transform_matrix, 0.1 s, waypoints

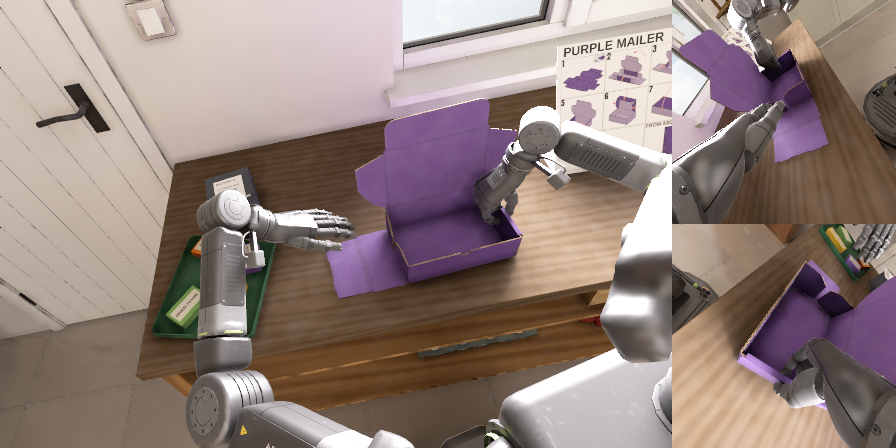R 507 -179 47, -5 -29 -96, 15 94 -30, 0, tips 16 38 124, 16 56 123, 7 45 63, -10 43 56, -22 42 51. L 552 248 96, -1 -6 -100, -7 100 -6, 29, tips 55 -104 74, 27 -143 97, 4 -153 102, -18 -145 98, -40 -122 85. Base. Camera 37 274 770, 65 -12 -75, -33 -93 -14
right matrix: -0.987 0.152 -0.047 0.507 0.159 0.943 -0.292 -0.179 0.000 -0.295 -0.955 0.047; gripper: 0.000; thumb: 0.016 0.038 0.124; index: 0.016 0.056 0.123; middle: 0.007 0.045 0.063; ring: -0.010 0.043 0.056; little: -0.022 0.042 0.051
left matrix: -0.997 -0.073 -0.008 0.552 -0.072 0.996 -0.061 0.248 0.012 -0.060 -0.998 0.096; gripper: 0.029; thumb: 0.055 -0.104 0.074; index: 0.027 -0.143 0.097; middle: 0.004 -0.153 0.102; ring: -0.018 -0.145 0.098; little: -0.040 -0.122 0.085
base: 0.000 0.000 0.000

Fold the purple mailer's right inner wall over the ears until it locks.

right matrix: -0.987 0.149 -0.053 0.506 0.158 0.940 -0.302 -0.188 0.004 -0.307 -0.952 0.041; thumb: 0.021 0.076 0.104; index: 0.023 0.028 0.108; middle: 0.007 0.045 0.064; ring: -0.010 0.042 0.057; little: -0.021 0.042 0.051
left matrix: -0.998 -0.062 -0.006 0.558 -0.062 0.987 0.147 0.271 -0.004 0.147 -0.989 0.070; thumb: 0.056 -0.104 0.075; index: 0.027 -0.143 0.096; middle: 0.004 -0.153 0.101; ring: -0.018 -0.143 0.098
